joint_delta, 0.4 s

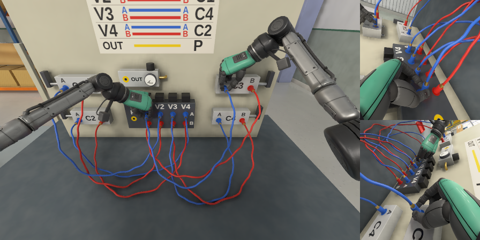R joints 88 21 -36 48 78 -90 -80, 672 -172 291, 41 1 -91, -2 100 0, 1, tips 16 35 124, 16 57 126, 6 45 63, -10 43 55, -22 42 50. L joints 81 37 -66 71 95 -56 -74, 671 141 172, 54 2 -84, -4 100 0, 1, tips 21 -36 125, 16 -58 126, 7 -45 63, -10 -43 55, -22 -42 50. Torso joints 273. Base. Head 0 28. Camera 130 0 498, 84 0 -54, 0 -100 0

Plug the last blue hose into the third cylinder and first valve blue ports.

R502499500493499502496499t504535482i507464479m500500500r500500500l500500500 L501496500491498501496499t499465483i507535481m500500500r500500500l500500500 B500500500
